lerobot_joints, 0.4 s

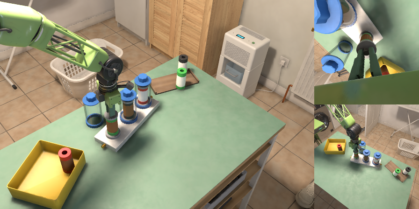R joints 0 39 96 0 45 -169, 886 8 149, 0 0 -100, -19 -98 0, 14. Torso joints 659. Base. Camera 409 -748 1054, 50 52 -69, 74 -67 3
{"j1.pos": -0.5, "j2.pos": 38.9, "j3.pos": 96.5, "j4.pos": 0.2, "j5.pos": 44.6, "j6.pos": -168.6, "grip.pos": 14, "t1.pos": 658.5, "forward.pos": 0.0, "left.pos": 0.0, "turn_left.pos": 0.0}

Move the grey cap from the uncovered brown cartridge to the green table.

{"j1.pos": -0.4, "j2.pos": 37.8, "j3.pos": 95.5, "j4.pos": 0.2, "j5.pos": 46.7, "j6.pos": -168.2, "grip.pos": 0, "t1.pos": 658.7, "forward.pos": 0.0, "left.pos": 0.0, "turn_left.pos": 0.0}
